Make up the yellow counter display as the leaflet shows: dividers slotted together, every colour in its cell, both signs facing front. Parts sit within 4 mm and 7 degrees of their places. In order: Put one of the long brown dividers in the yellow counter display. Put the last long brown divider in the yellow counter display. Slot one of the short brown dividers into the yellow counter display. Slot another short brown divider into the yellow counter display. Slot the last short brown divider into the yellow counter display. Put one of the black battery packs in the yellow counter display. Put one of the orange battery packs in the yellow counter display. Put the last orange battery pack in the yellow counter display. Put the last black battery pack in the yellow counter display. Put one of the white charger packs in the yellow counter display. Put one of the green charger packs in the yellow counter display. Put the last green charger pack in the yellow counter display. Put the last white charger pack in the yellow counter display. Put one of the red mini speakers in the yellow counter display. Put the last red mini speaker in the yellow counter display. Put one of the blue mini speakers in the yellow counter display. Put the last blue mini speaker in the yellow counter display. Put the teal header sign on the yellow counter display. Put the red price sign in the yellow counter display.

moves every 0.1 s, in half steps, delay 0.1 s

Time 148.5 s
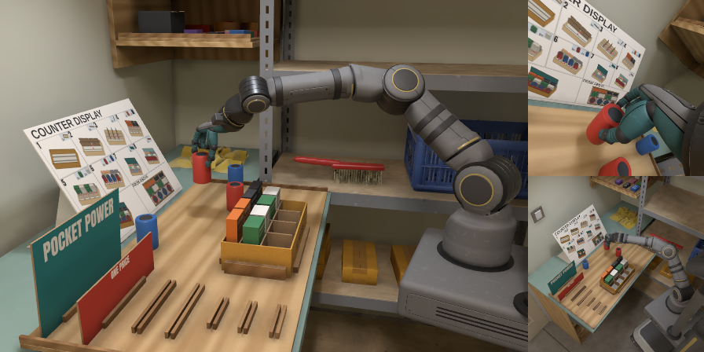C518 R462574506474596497434484574026t512512605i513565606m506536555e573529490

R596452368501526498500
R595452367501526498500m500501499e553446430
R596452368499528497500
R595452367499528497500
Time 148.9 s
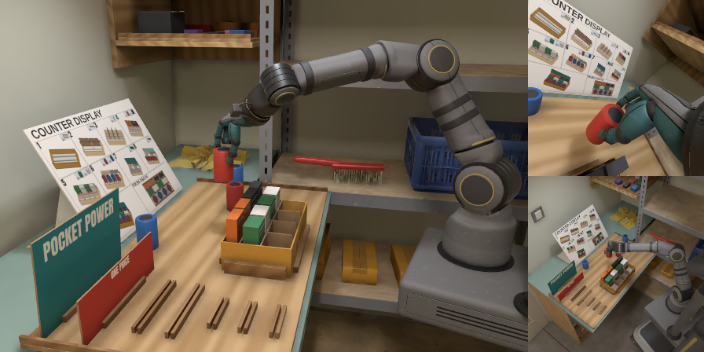C518 R479565482473596502447484583026t512512604i513565605m506537554e584516478

R595454367499528497500
R595458365499526497500
R591486374498526499500
R581532387498522499500
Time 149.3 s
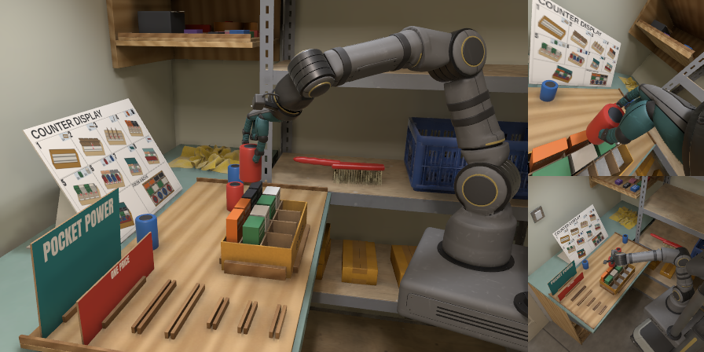C518 R494557460474596506461484591026t512512604i513565605m506537553e590511468

R562580416501518498500e474510490
R535614450e456516505
R516614479e454518510
R505594494e463516510
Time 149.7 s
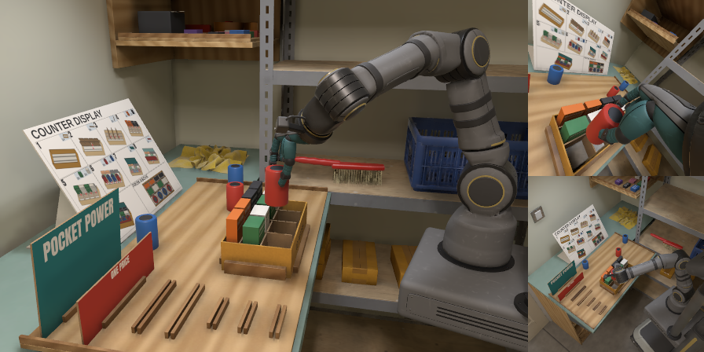C518 R506566444475596509471484594026t512512604i513565605m506537553e588512464

R503562499498500499500
R502532501
hold
hold
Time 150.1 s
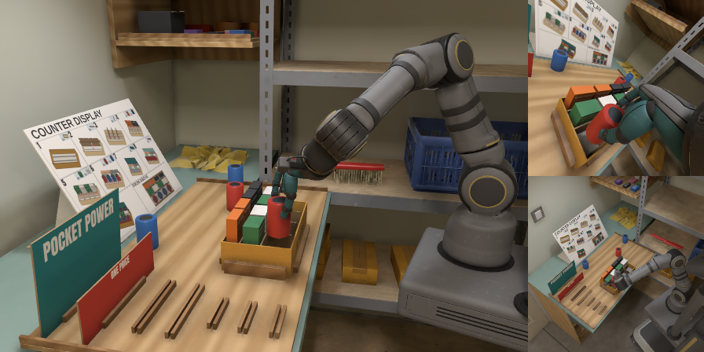C518 R506579443476597509471484595026t512512604i513565605m506537553e583514465

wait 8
R501498503
hold
hold
R498504504498500499500
R496512505496500498500
